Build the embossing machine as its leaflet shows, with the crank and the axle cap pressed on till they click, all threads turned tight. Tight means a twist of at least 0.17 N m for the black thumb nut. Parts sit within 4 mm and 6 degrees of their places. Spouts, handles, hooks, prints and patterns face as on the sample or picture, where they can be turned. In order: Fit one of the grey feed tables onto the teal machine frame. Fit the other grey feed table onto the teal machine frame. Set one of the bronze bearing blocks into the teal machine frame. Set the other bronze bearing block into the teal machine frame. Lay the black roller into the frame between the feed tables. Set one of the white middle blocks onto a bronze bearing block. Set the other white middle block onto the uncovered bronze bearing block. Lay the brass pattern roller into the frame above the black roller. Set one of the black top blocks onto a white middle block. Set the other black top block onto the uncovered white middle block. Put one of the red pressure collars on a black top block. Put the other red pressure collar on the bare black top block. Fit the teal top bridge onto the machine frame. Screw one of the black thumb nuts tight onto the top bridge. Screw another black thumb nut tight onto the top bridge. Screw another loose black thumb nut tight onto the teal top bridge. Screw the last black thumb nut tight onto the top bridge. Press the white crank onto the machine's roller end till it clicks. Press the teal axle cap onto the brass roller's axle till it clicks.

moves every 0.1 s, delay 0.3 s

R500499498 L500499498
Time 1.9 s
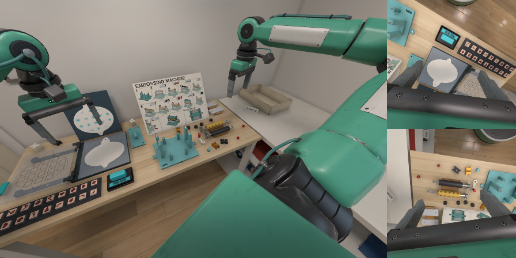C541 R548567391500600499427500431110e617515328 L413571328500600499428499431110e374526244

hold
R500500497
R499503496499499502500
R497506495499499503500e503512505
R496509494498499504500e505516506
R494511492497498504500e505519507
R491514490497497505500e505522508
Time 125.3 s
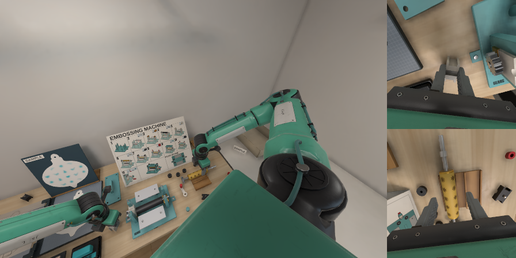C541 R511673361501600499546499411057e589568366 L413682295501600500600499491022e365570238

L500487498
L501474499
L502463500e496476496
L505455501500499500500e497471497
L509450502500497500500e498468497
L515449505500496500500e501470501
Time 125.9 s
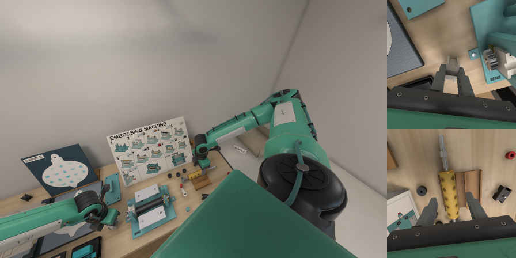C541 R511673361501600499546499411057e589568366 L413672296501600500600499491022e364563236

L520452508500495500500e506474508
L528458512500492500500e510479515
L535465515500490499500e516484524
L541477518500489499500
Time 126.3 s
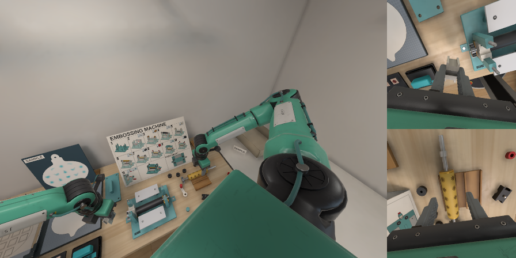C541 R511673362501600499546499411057e589568366 L417654298501600500600499495022e364551237

L544486521500487500500
L547495522500486500500
L547499522500487500500
L548502521500487500500
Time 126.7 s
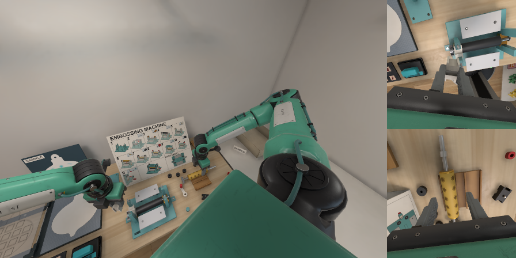C541 R511673362501600499546499411057e589568366 L432642305501600500599499510022e372546249

L547503521501487500500e535508535
L542504519501488500500e532507529
L536506516501490499500e529508524
L524509510501493499500e520510516
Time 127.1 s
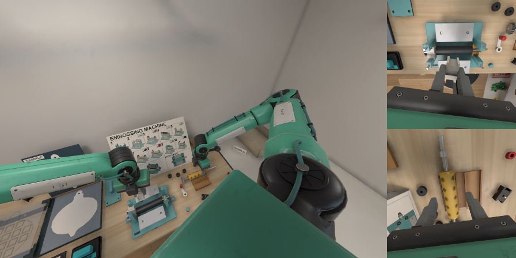C541 R511673361501600499546499411057e588568366 L452642315500600499596500530022e386549265

L513511505500496500500
L506509502500498500500
L502506500
hold
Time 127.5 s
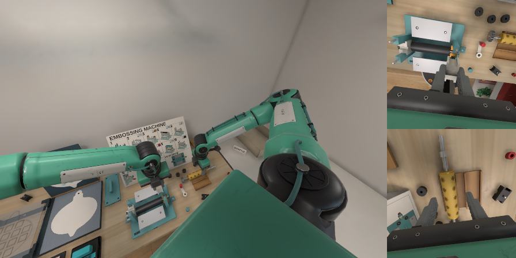C541 R511673361501600499546499411057e588568365 L465645321501600500591499542022e395552272

hold
L500500498
hold
hold
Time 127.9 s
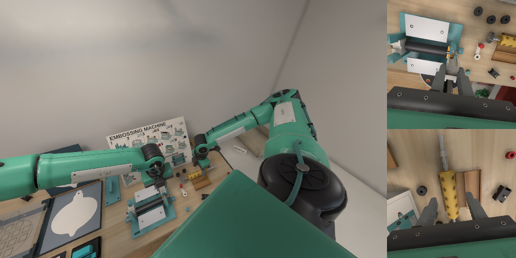C541 R511673361501600499546499411057e588568365 L466647322501600500590499543022e396554273

hold
L499504498
L499509498
L500512498
L500511498
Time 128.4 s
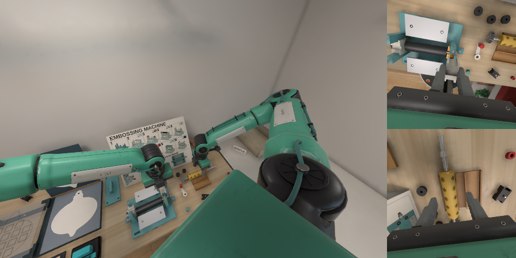C541 R511673361501600499546499411057e588568365 L466648322501600500590499543022e396554273

L500509498
L500507498
L500505498
L500504499
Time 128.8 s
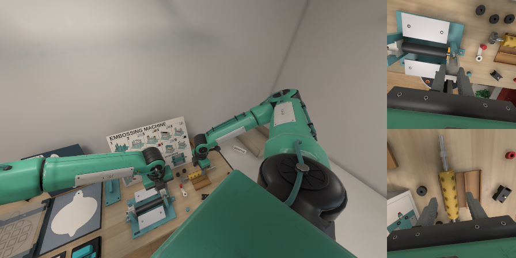C541 R511673361501600499546499411057e588568365 L466653321501600500590499543022e397557273

L500502499
hold
hold
L500504499
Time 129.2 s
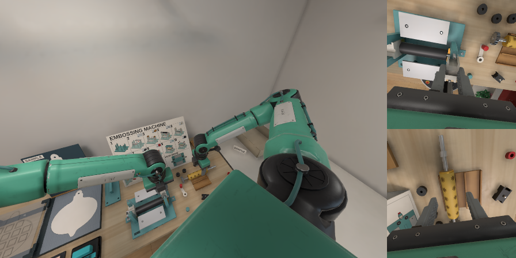C541 R511673361501600499546499411057e588568365 L466655321501600500590499543022e397559274

L500510499
L500520499
L500527498
L499526498
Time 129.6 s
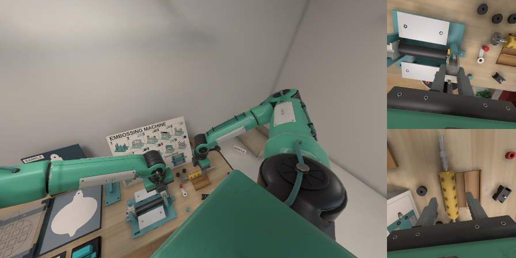C541 R511673361501600499546499411057e588568366 L466658322501600500590499543022e397560274

L500520499
L500513499
L500507499
L500502499
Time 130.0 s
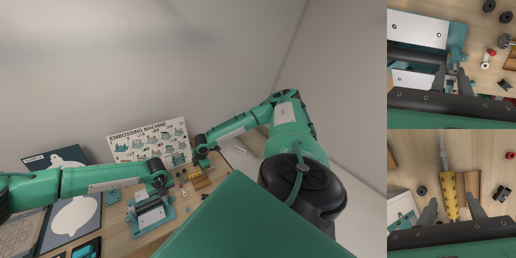C541 R511673361501600499546499411057e588568365 L466668321501600500590499543022e399567274

hold
hold
R500504500501501500486 L500500499500500500512
R500510501501503500500
R500514501500504500500
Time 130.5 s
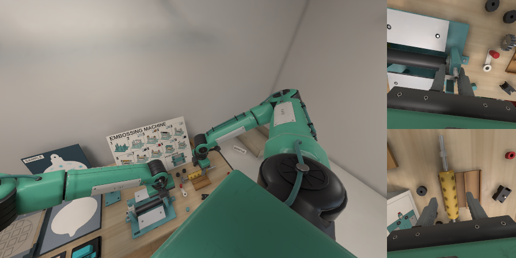C541 R511673361501600499546499411057e588568366 L466670322501600500590500543022e399568275

R500516501500503500500 L500498498
R500515500 L500493498
R500513499 L500486498
R500510499 L500474498
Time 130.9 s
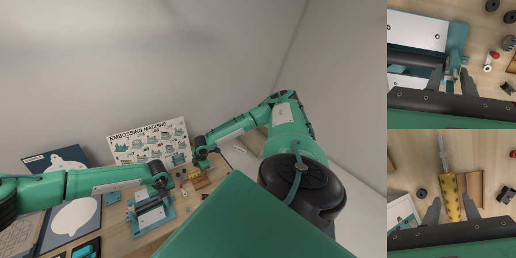C541 R511678362501600500542499409043e586570366 L466670321500600500590500543034e399569275

R500506498 L500464498
R500502498 L500460499e495475499
R500500499500501500460e498500501 L499462499e496475497
R500499499500501500460e498500501 L492468501
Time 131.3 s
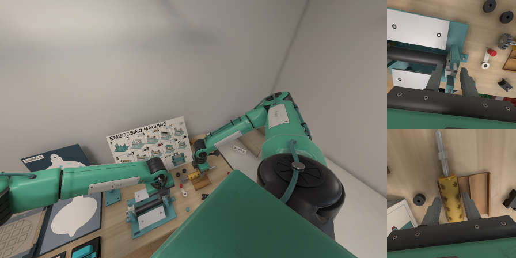C541 R511683362501600500542500409043e584572367 L466663321500600500590500543034e398562274

R500499499500500500460e499499501 L483474503
L469480506
L457485509500500500512
L450489511500499500500
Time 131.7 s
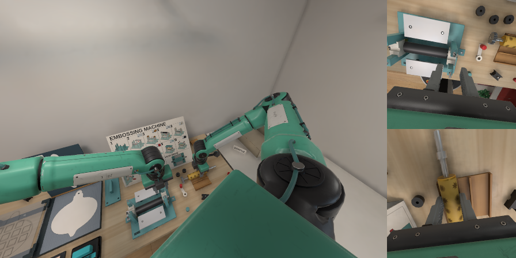C541 R511683362501600500541500409031e583572367 L464648322500600500590500543034e394553271

R500498498 L449493512
R500493498 L448495512
R500486499 L448496512
R498473498 L449495511501499500500
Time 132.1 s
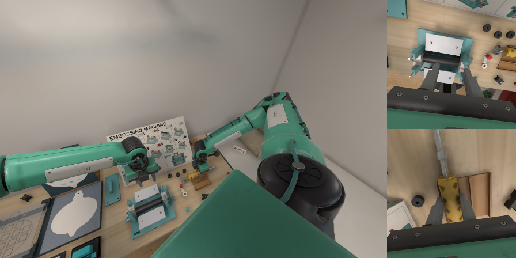C541 R511683362501600500542499409031e584572367 L443642327501600500590500543046e385551264

R496461496 L449495511
R492454492501500500500 L448495511500499501500
R487452488 L449495511
R481453484e494488504 L449495512
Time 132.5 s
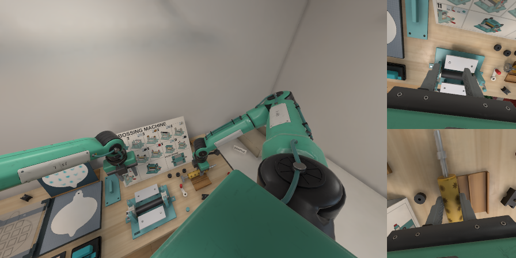C541 R511676362501600500542499409031e588568366 L424641332501600500590499544046e378552256

R476457480 L449496512
R471461476 L454498510501499500500
R468467473 L462501508
R465472471 L474505505
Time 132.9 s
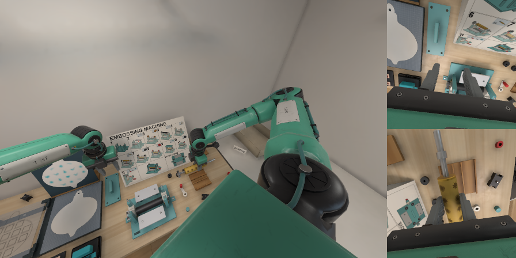C541 R503655356501600501542500409031e587564367 L399639339500600499590500545046e375554253

R463476469e452496516 L485508503
R462479468e448494515 L494508500
R461482468 L498506499
R460486467 L500502498
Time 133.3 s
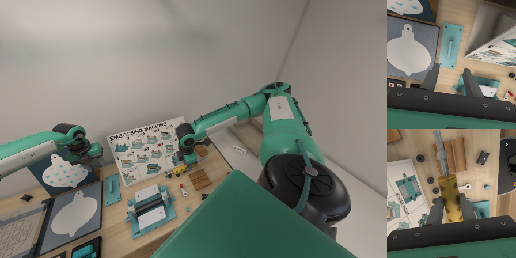C541 R490644346502600501542500409031e572562373 L388641342501600500589499545046e375557253

R459490467
R459496467e439503502
R461502467e442504499
R466512471e450511496
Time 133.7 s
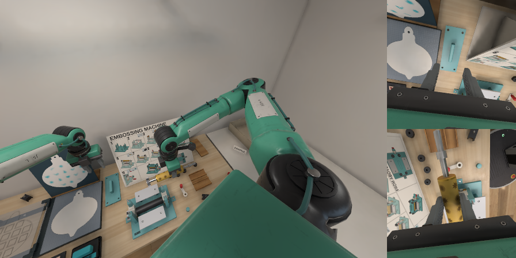C541 R471638331502600501542500409031e548562377 L387643342500600500589500545046e375558253

R472520476e457516493
R480528483e469520493
R488532489e481522494
R494530495e490517496
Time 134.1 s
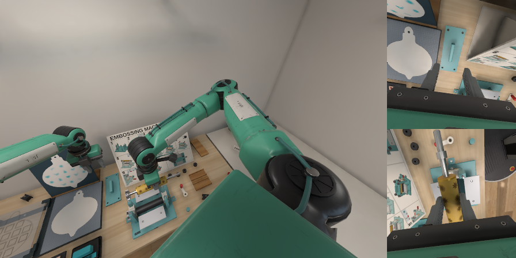C541 R456643320502600501542500409031e526565375 L387643342500600500589500545046e376558253

R498523498
R500513499
R500506499
hold
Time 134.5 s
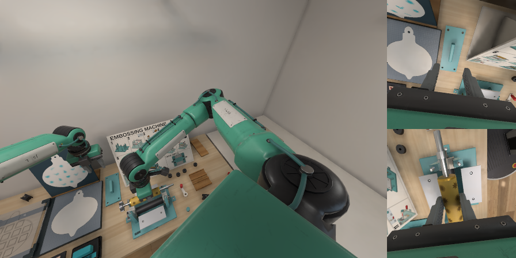C541 R453655317502600501542500409031e520573373 L387643342500600500589500545046e375558253

R501499498
hold
hold
hold
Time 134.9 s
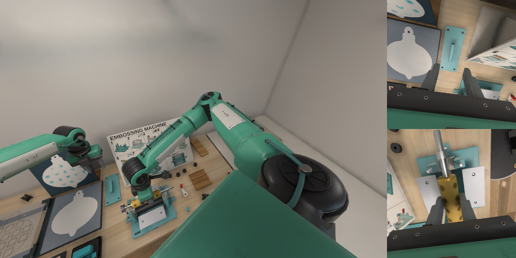C541 R453658317501600501542500409031e519574373 L387643342500600500589500545046e375558253

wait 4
R500504499499500500500
R500509499
R501511499500500501500 L501499499
R500510499
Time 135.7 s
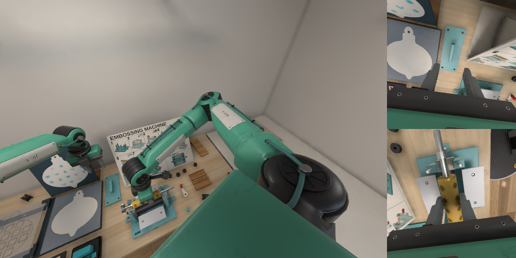C541 R453658317502600500542500409031e520575373 L387643342500600500589500545046e375558253

R500508499
R500506499
R500507499
R500509498
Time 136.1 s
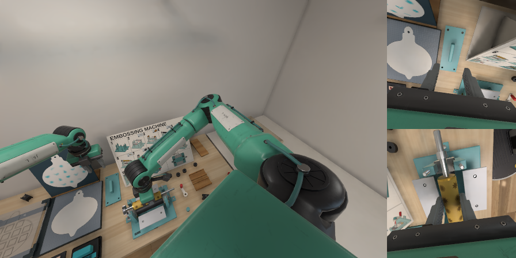C541 R453664317501600500542500409031e520578372 L388643342500600500589500545046e375558253

R500508498
R501506499
hold
hold
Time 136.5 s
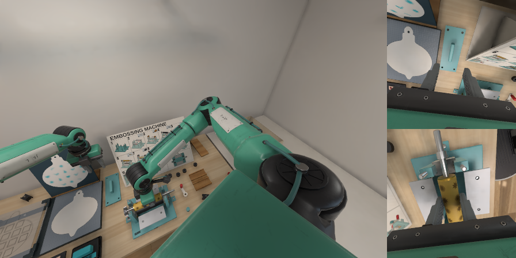C541 R453668317501600500542500409031e519580372 L388643342500600500589500545046e375558253

R500498499
hold
R500499499500500500510 L500498498
L501494498
L500490497
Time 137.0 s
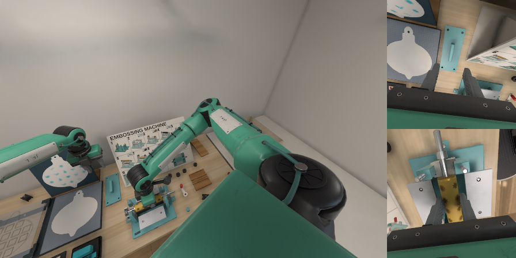C541 R453669317501600500542500409031e519581372 L388643342500600500589500545046e375558253

L499490493
L497493486e494492492
R500494499 L494500476
R500486499500501500500 L491506466
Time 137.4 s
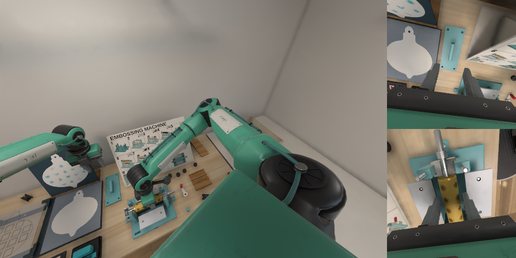C541 R453669317501600500542500409041e519581372 L387641341500600500589500545046e374556252

R496476501500503500500 L488512458
R490470505500506500500e498483503 L487515454
R482472511500510500500e494485501 L487517453
R476479515500514500506e492489500 L488517455
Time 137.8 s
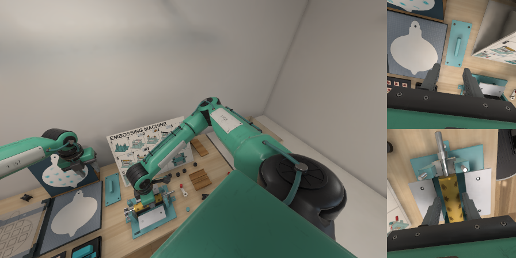C541 R453665317501600500541500409041e520578372 L384642330500600500589500545046e367554242

R471487519500517500500e487496497 L489517459
R468493521500518500500e485499496 L491517465
R467496521500519500500e483500495 L495516476
R467496522500519501500 L497515486
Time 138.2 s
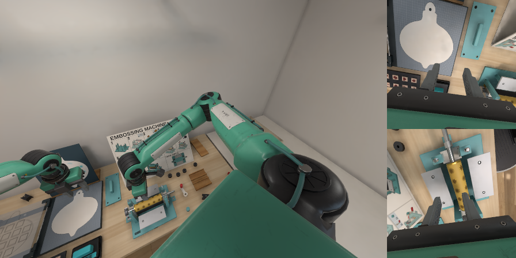C541 R444655323501600500525500403047e517573373 L379649312500600501589499545046e360555227

R467497522500519501500 L499510494
R468498522500519501500 L500506498
R472499518500517500500 L501502500500500501500
R476501515501514500500
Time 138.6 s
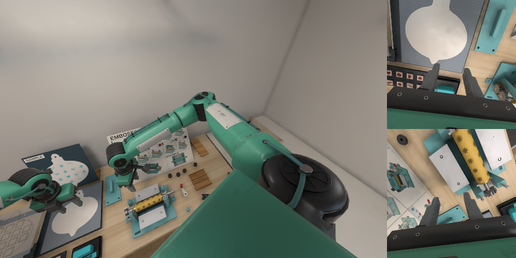C541 R430653332501600499498499400047e510574371 L377656303501600500589499545046e358557222

R483505510501510501500
R490509507501506501500
R496509504500503500500
R500507501500501500500e497502498
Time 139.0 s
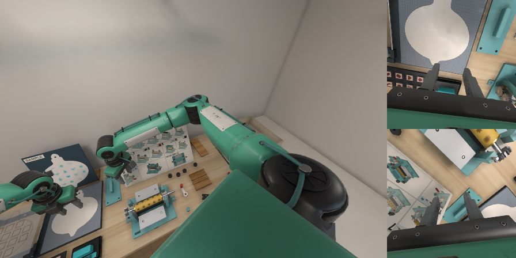C541 R418654340501600500475500403047e504576367 L377657303500600500589500545046e358558222

R501503499
hold
hold
hold
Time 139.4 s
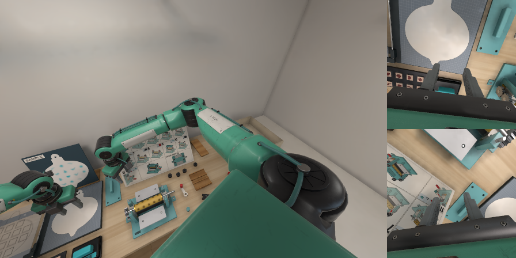C541 R417658341501600500471500404047e502577367 L377657303500600500589500545046e358558222

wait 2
R502499500
L502499500
R502500500
hold
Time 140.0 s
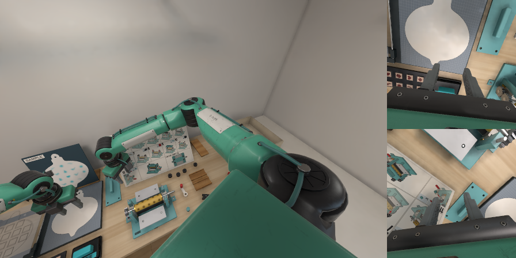C541 R417657341500600500471500404047e502577367 L377657303500600500589500545046e358558222

hold
hold
B500502500
B502506500
B505513500
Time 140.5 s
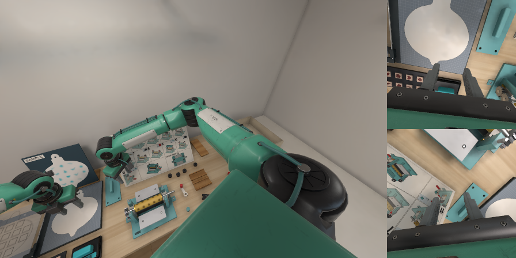C541 R417658341500600500471500404047e503577367 L377657303500600500589500545046e359558222

B507521500
B509528500
B512534500
B514540500
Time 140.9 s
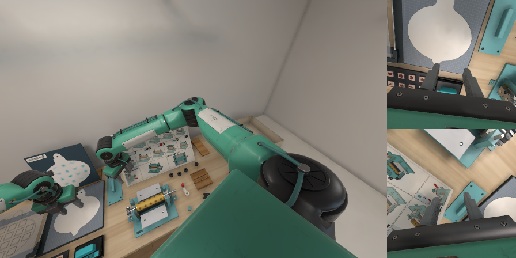C541 R416658341500600500471500404047e503577367 L377657303499600500589500545046e359558222

B516546499
B517551499
B519557500
B520561500
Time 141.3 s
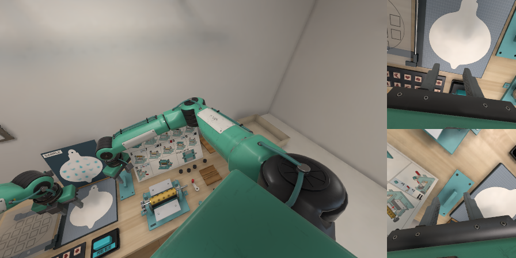C541 R417658341500600500471500404047e502577367 L377657303500600500589500545046e358558222

B521563500
B522566500
B523568500
B524570500
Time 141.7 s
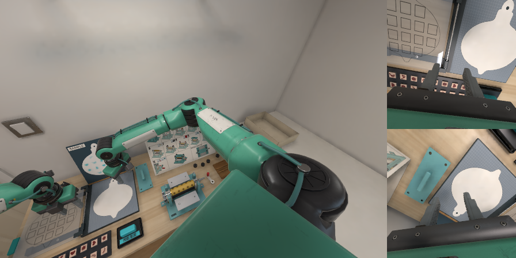C541 R417658341500600500471500404047e506577368 L377657303500600500589500545046e362558224

B524570499
B524571499
B523570500
B523567500
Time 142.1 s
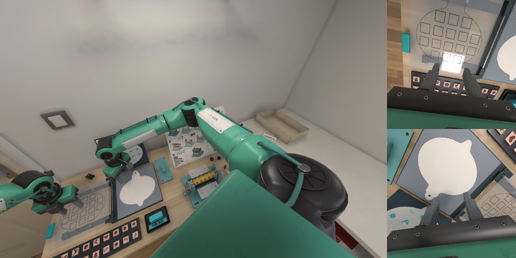C541 R417658341500600500471500404047e503577367 L377657303500600500589500545046e358558222

B522565500
B521563500
B519557500
B518553500
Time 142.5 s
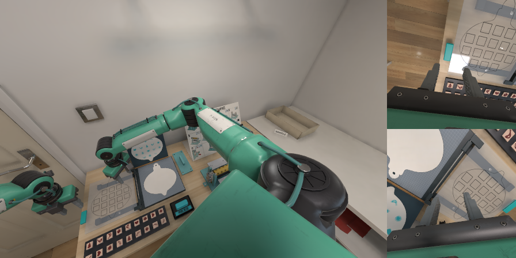C541 R417658341500600500471500404047e506577368 L377657303500600500589500545046e362558224

B517549500
B515544499
B512538499
B510531500
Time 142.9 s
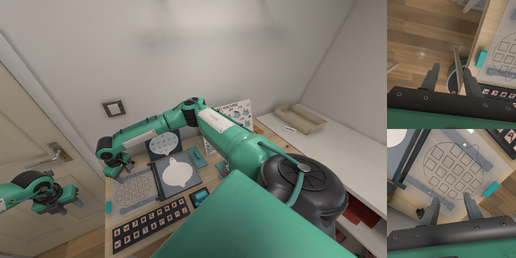C541 R417658341501600500471500404047e503577367 L377657303500600500589500545046e359558223

B508523500
B506516500
B503510500
hold
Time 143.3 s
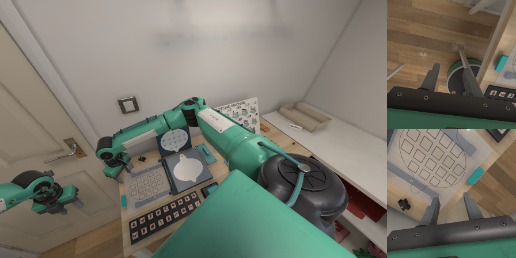C540 R417658341501600500471500404047e504577368 L378657303500600501589500545046e360558223

hold
hold
R501499500
hold
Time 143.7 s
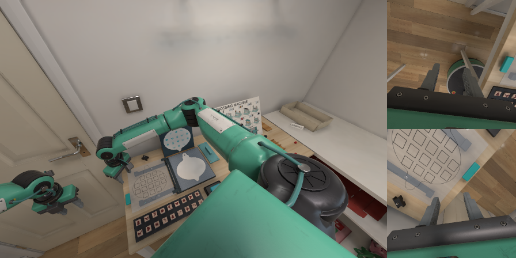C541 R417658341500600500471500404047e503577367 L377657303500600500589500545046e359558223

hold
hold
hold
R505495496
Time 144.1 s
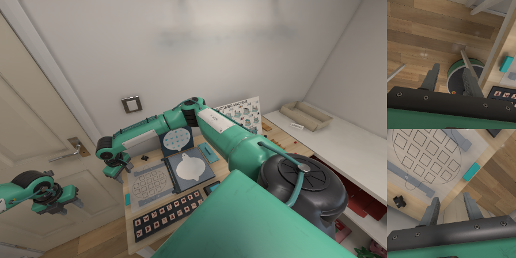C541 R417658341500600500471500404047e503577367 L377657303500600500589500545046e359558222

R509490492
R514482487
R518478483
R518479486
